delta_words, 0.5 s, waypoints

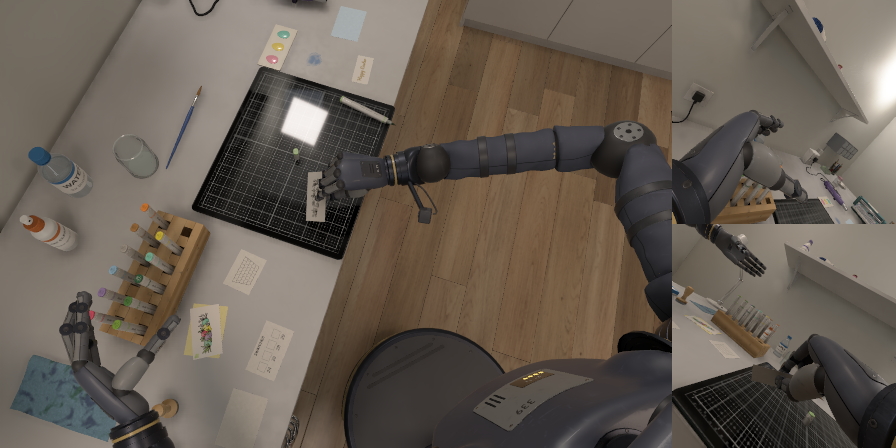R -15 798 329, -70 71 -10, -70 -71 -9, 0, tips 15 42 123, 17 52 125, 7 45 63, -10 43 56, -22 42 51. L -272 595 74, 20 9 98, 94 28 -22, 96, tips 15 12 123, 21 -106 124, 4 -106 125, -13 -107 122, -28 -104 102. Camera 881, 1 95 32, 100 -2 0

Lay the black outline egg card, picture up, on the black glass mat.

R left 17 down 32 near 3 tipaway 0 open 1t501507497i502491496m500500500r500500500l501500501 L right 0
